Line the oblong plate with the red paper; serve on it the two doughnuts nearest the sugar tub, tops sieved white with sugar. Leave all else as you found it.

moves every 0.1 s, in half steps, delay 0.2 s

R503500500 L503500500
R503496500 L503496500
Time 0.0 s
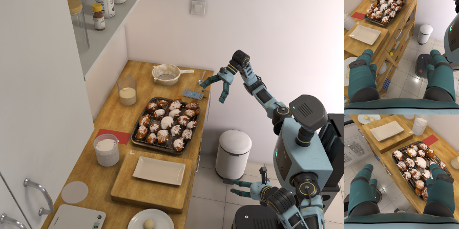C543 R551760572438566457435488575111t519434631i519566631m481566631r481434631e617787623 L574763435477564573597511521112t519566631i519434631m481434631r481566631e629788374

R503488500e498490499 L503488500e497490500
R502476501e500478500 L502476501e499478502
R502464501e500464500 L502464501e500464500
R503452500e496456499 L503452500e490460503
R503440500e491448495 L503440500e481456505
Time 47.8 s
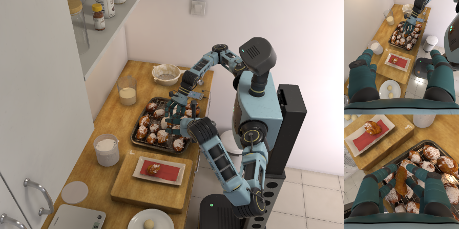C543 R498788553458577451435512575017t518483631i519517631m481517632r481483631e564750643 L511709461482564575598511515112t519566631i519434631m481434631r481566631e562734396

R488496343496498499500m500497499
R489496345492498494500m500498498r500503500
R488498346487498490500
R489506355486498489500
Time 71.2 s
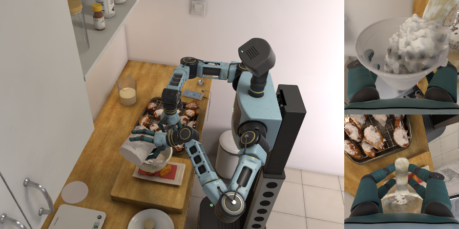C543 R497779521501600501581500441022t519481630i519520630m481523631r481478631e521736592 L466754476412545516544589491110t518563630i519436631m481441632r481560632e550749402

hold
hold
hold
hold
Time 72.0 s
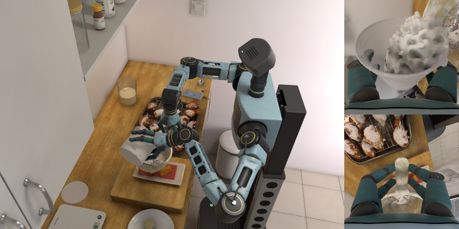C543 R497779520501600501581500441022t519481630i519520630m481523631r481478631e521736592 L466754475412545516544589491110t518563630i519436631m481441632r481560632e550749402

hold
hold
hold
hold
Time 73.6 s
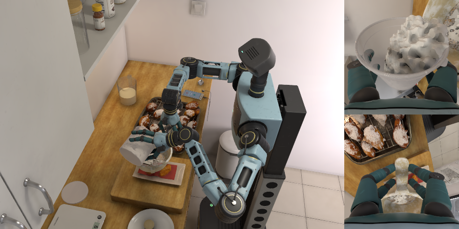C543 R497779520501600501581500441022t519481630i519520630m481523631r481478631e521736592 L466754475412545516544589491110t518563630i519436631m481441632r481560632e550749402

hold
hold
Rt500523490m500457472
hold
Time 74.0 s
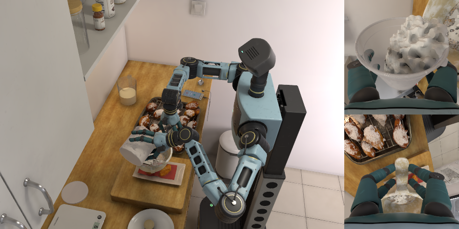C543 R497779520501600501581500441022t519481630i519520630m481523631r481478631e521736592 L466754475412545516544589491110t518563630i519436631m481441632r481560632e550749402

hold
hold
hold
hold
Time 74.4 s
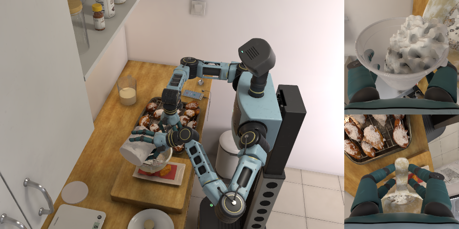C543 R497779520501600501581500441022t519481630i519520630m481523631r481478631e521736592 L466754475412545516544589491110t518563630i519436631m481441632r481560632e550749402

hold
hold
hold
hold
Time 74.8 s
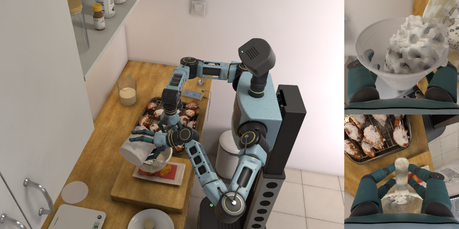C543 R497779520501600501581500441022t519481630i519520630m481523631r481478631e521736592 L466754475412545516544589491110t518563630i519436631m481441632r481560632e550749402

hold
hold
hold
hold
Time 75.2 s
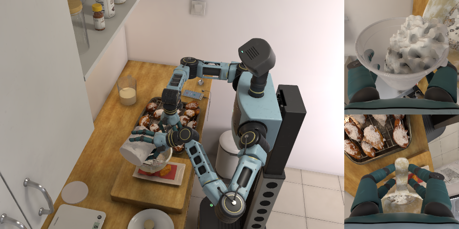C543 R497779520501600501581500441022t519481630i519520630m481523631r481478631e521736592 L466754475412545516544589491110t518563630i519436631m481441632r481560632e550749402

hold
hold
hold
hold
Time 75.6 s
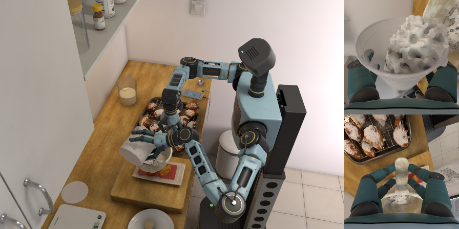C543 R497779520501600501581500441022t519481630i519520630m481523631r481478631e521736592 L466754475412545516544589491110t518563630i519436631m481441632r481560632e550749402

hold
hold
hold
hold
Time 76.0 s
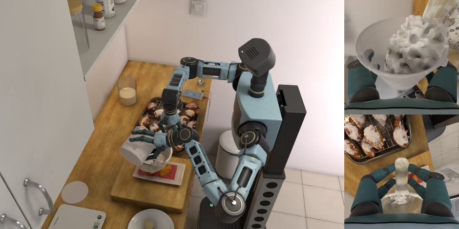C543 R497779520501600501581500441022t519481630i519520630m481523631r481478631e521736592 L466754475412545516544589491110t518563630i519436631m481441632r481560632e550749402

hold
hold
hold
hold
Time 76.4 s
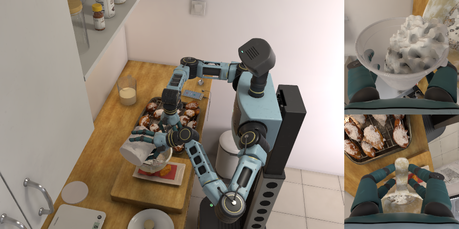C543 R497779520501600501581500441022t519481630i519520630m481523631r481478631e521736592 L466754475412545516544589491110t518563630i519436631m481441632r481560632e550749402

hold
hold
hold
hold
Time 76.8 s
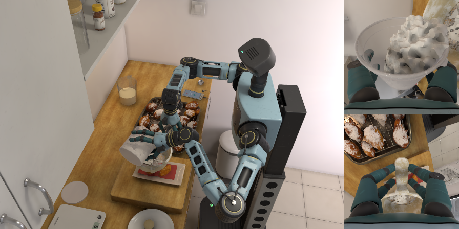C543 R497779520501600501581500441022t519481630i519520630m481523631r481478631e521736592 L466754475412545516544589491110t518563630i519436631m481441632r481560632e550749402

hold
hold
hold
hold
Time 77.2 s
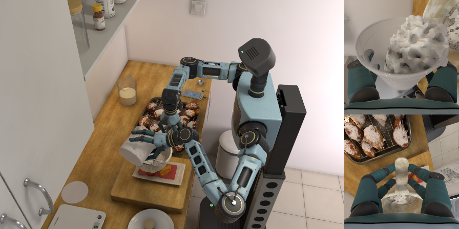C543 R497779520501600501581500441022t519481630i519520630m481523631r481478631e521736592 L466754475412545516544589491110t518563630i519436631m481441632r481560632e550749402

hold
hold
L501496498503500500500
L498496493508500496500
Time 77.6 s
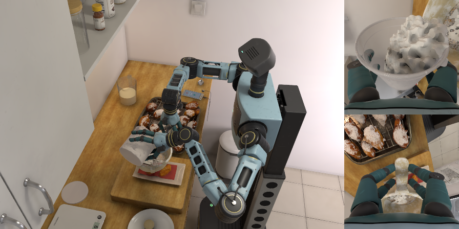C543 R497779520501600501581500441022t519481630i519520630m481523631r481478631e521736592 L466754475412545516544589491110t518563630i519436631m481441632r481560632e550749402

L491498483515500491500
L485498471521500486500
L480500461530500481500
L476500456536500477500
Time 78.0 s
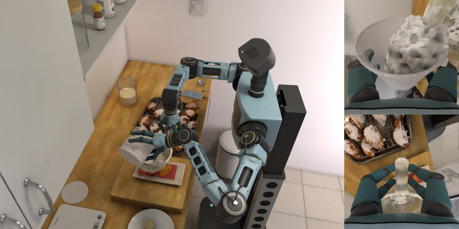C543 R497779520501600501581500441022t519481630i519520630m481523631r481478631e521736592 L466754474413547518547588495110t518563630i519436631m481441632r481560632e551749401

L474498452538500477500
L473498451541500476500
L471502449541500476500e523480490
L471510449541500476500e515484494
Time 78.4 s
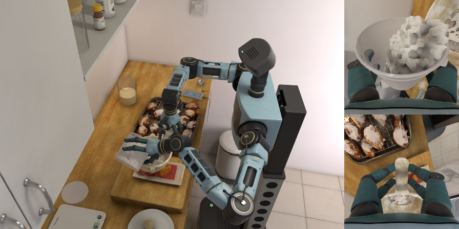C543 R497779520501600501581500441022t519481630i519520630m481523631r481478631e521736592 L461756467420553527558581511110t518563630i519436631m481441632r481560632e557745398

L469518445538500477500
L469526443538498477500
L467534441540498475500
L466540443540498475500
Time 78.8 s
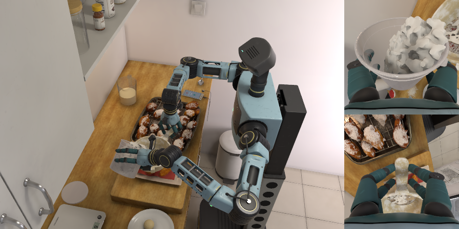C543 R497779520501600501581500441022t519481630i519520630m481523631r481478631e521735592 L456757459428556541568567529110t518563630i519436631m481441632r481560632e560741397

L467542444540498475500
L468540450538500477500
L472536458540500478500
L474532465541500476500
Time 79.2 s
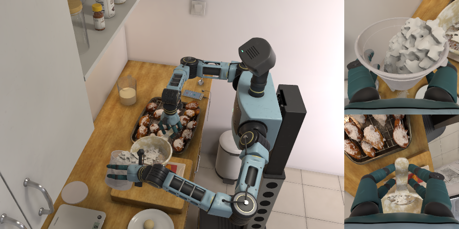C543 R497779520501600501581500441022t519481630i519520630m481523631r481478631e521735592 L450764449436556553577548542110t518563630i519436631m481441632r481560632e558745398

L478530473540498475500
L479526478540498475500
L482522484536498477500
L484520488532500482500
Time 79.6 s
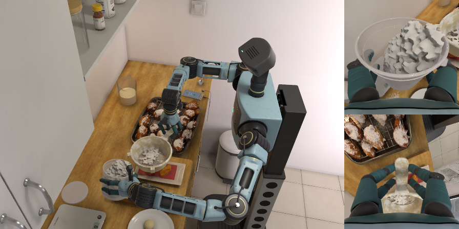C543 R497779520501600501581500441022t519481630i519520630m481523631r481478631e521735592 L445771442444550566582525551110t518563630i519436631m481441632r481559632e552751402

L489514491524500486500
L495510496516500489500
hold
L504498501
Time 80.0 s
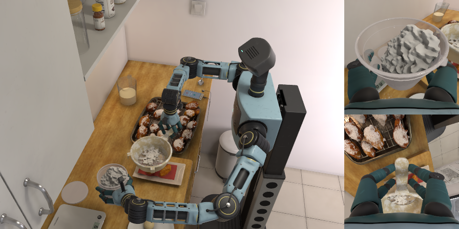C543 R497779520501600501581500441022t519481630i519520630m481523631r481478631e521735592 L441775439450542575584504554110t518563630i519436631m481441632r481559632e546756406

hold
hold
hold
hold
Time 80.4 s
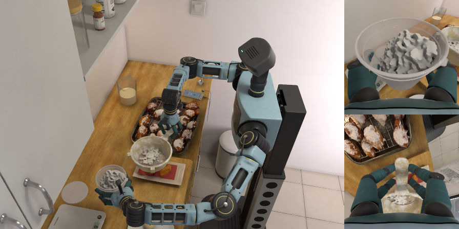C543 R497779520501600501581500441022t519481630i519520630m481523631r481478631e521735592 L441776439451541577584500554110t518563630i519436631m481441632r481559632e544757408

hold
hold
hold
hold
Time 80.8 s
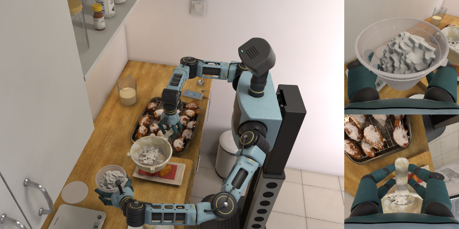C543 R497779520501600501581500441022t519481630i519520630m481523631r481478631e521735592 L441776439451541577584500554110t518563630i519436631m481441632r481559632e544756407

hold
hold
hold
hold
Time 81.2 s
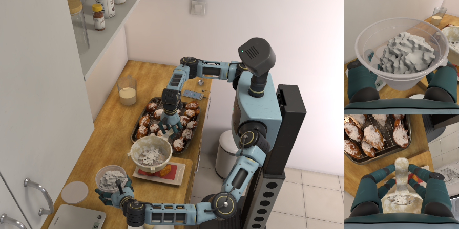C543 R497779520501600501581500441022t519481630i519520630m481523631r481478631e521735592 L441776439451541577584500554110t518563630i519436631m481441632r481559632e545756407

hold
hold
hold
hold
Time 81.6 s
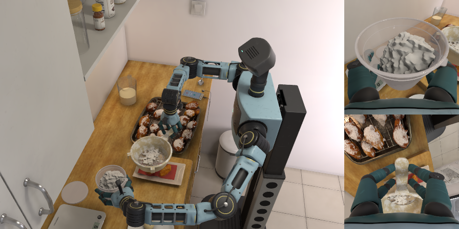C543 R497779520501600501581500441022t519481630i519520630m481523631r481478631e521735592 L441776439451541577584500554110t518563630i519436631m481441632r481559632e545756407

hold
hold
hold
hold
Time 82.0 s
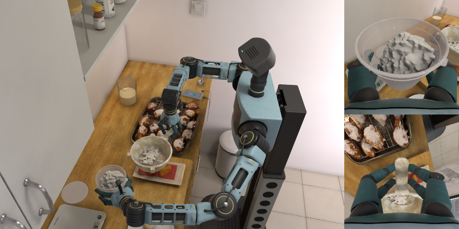C543 R497779520501600501581500441022t519481630i519520630m481523631r481478631e521735592 L441776439451541577584500554110t518563630i519436631m481441632r481559632e545756407

hold
hold
hold
hold
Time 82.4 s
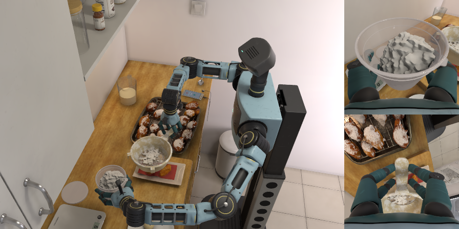C543 R497779520501600501581500441022t519481630i519520630m481523631r481478631e521735592 L441776439451541577584500554110t518563630i519436631m481441632r481559632e545756407

hold
hold
hold
hold
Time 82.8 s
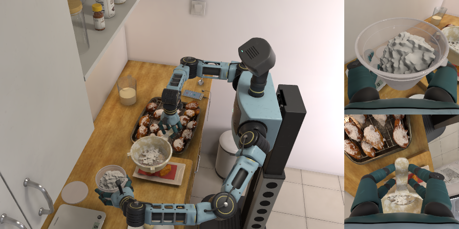C543 R497779520501600501581500441022t519481630i519520630m481523631r481478631e521735592 L441776439451541577584500554110t518563630i519436631m481441632r481559632e545756407

hold
hold
hold
hold
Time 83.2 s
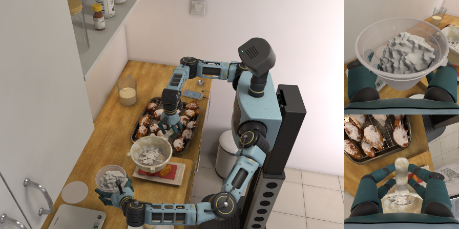C543 R497779520501600501581500441022t519481630i519520630m481523631r481478631e521735592 L441776439451541577584500554110t518563630i519436631m481441632r481559632e545756407

hold
Rt500523491
hold
hold
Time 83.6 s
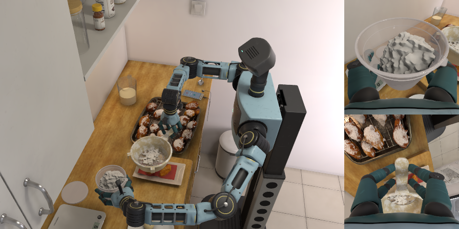C543 R497779520501600501581500441022t519481630i519520630m481523631r481478631e521735592 L441776439451541577584500554110t518563630i519436631m481441632r481559632e545756407

hold
hold
hold
hold
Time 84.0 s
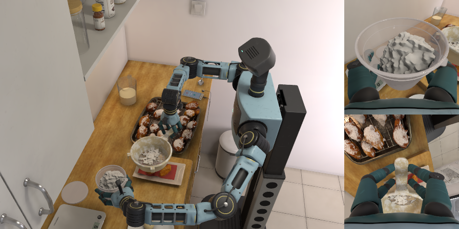C543 R497779520501600501581500441022t519480631i519519630m481522630r481477631e521735592 L441776439451541577584500554110t518563630i519436631m481441632r481559632e545756407

hold
Rt500524490i500461475
hold
hold
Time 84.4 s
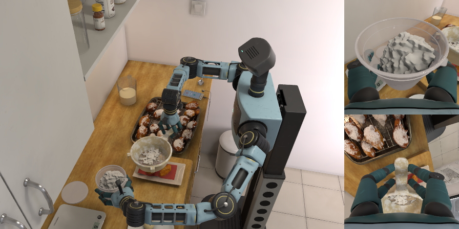C543 R497779520501600501581500441022t519480631i519519630m481522630r481477631e521735592 L441776439451541577584500554110t518563630i519436631m481441632r481559632e545756407

hold
hold
hold
hold
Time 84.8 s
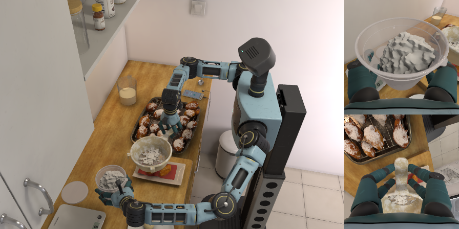C543 R497779520501600501581500441022t519480631i519519630m481522630r481477631e521735592 L441776439451541577584500554110t518563630i519436631m481441632r481559632e545756407

hold
hold
hold
hold
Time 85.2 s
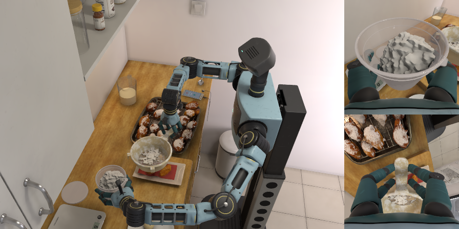C543 R497779520501600501581500441022t519480631i519519630m481522630r481477631e521735592 L441776439451541577584500554110t518563630i519436631m481441632r481559632e545756407

hold
hold
hold
hold
